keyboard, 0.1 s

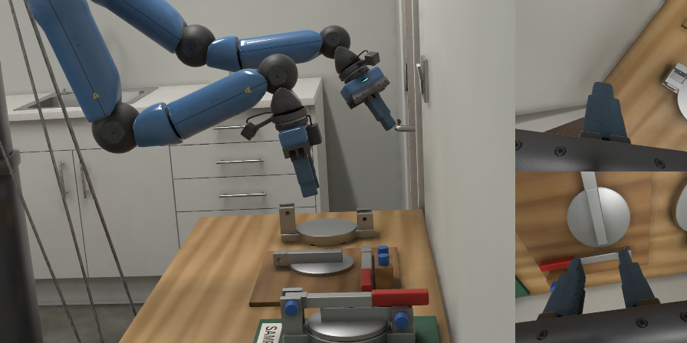R 69 413 1589, 21 98 -3, 12 0 99, 40. L 267 359 1890, 48 82 -31, -86 36 -36, 0. Base. Camera 584, -2 23 97, 100 7 0

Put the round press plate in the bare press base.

R> f6 L> f6
